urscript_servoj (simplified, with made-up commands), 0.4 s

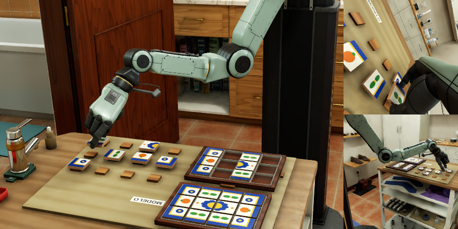R joints 41 26 81 11 -62 -55, 627 -446 70, 5 -46 -88, 100 6 2, 28, tips 19 22 149, 20 87 150, 8 52 80, -13 49 71. Torso joints 651. Camera 1950 375 790, -84 -37 -39, -38 92 -5
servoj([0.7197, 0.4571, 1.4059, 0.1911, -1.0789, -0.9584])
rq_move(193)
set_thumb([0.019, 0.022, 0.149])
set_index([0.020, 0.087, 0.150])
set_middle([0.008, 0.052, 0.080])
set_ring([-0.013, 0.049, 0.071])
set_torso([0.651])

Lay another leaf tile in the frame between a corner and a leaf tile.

servoj([0.5681, 0.3111, 1.6405, 0.0748, -1.1461, -0.7835])
rq_move(226)
set_thumb([0.020, 0.033, 0.147])
set_index([0.020, 0.077, 0.148])
set_middle([0.008, 0.053, 0.077])
set_ring([-0.013, 0.050, 0.068])
